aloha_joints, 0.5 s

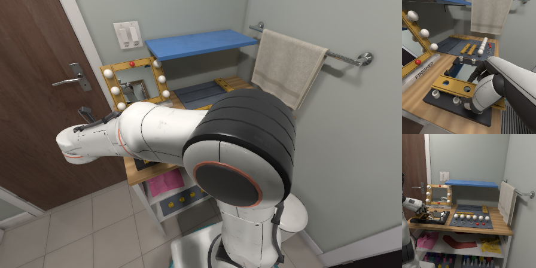R joints -45 5 115 -77 87 134, 546 200 75, 53 4 -85, 14 -99 4, 32, tips 22 31 176, 22 104 178, 9 64 89, -15 61 79, -31 59 72. Torso joints 335. Base. Head -20 45. Camera 17 130 584, 67 -24 -71, -34 -94 0
[-0.789, 0.091, 2.003, -1.348, 1.516, 2.344, 0.23, 0.022, 0.031, 0.176, 0.022, 0.104, 0.178, 0.009, 0.064, 0.089, -0.015, 0.061, 0.079, -0.031, 0.059, 0.072, 0.335, 0.000, 0.000, 0.000, -0.342, 0.784]

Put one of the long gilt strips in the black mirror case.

[-0.787, 0.120, 1.959, -1.311, 1.490, 2.357, 0.12, 0.024, 0.056, 0.170, 0.025, 0.080, 0.172, 0.009, 0.064, 0.089, -0.015, 0.062, 0.079, -0.030, 0.059, 0.073, 0.335, 0.000, 0.000, 0.000, -0.341, 0.784]
